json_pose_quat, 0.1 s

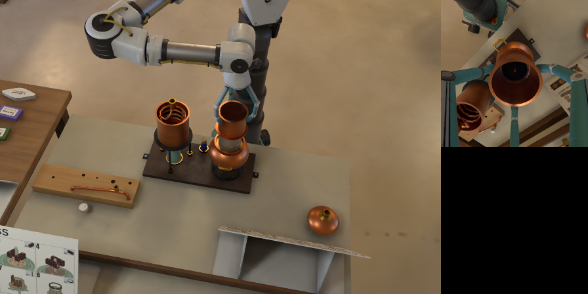R 304 -203 312, 0 0 -100, 99 -17 0, 84, tips 0 -46 199, 42 26 199, -43 25 199. Base. Camera 1180 -602 1365, -57 24 -79, 32 95 6
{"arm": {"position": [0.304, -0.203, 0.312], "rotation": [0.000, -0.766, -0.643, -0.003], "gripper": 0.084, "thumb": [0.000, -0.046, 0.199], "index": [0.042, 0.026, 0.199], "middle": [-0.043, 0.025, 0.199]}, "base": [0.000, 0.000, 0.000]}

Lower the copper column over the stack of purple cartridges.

{"arm": {"position": [0.303, -0.203, 0.293], "gripper": 0.069, "thumb": [0.000, -0.022, 0.194], "index": [0.009, 0.005, 0.191], "middle": [-0.008, 0.006, 0.191]}}
